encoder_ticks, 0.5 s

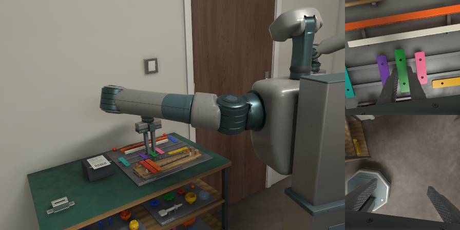R joints -15 128 15 126 119 -67 40, 437 -393 1032, 0 0 -100, 0 -100 0, 128. L joints 102 59 -118 96 -85 72 -127, 599 431 832, 0 0 -100, 30 -95 0, 23. Torso joints 642. Base. Camera -678 619 1421, 93 -23 -30, -26 -96 -6
1877,3504,2214,3476,3404,1289,2498,128,3210,2714,707,3143,1076,2868,603,23,642,0,0,2048

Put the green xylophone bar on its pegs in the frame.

1875,3503,2214,3477,3402,1291,2499,128,3283,2806,700,3352,1046,2921,723,0,644,0,0,2048
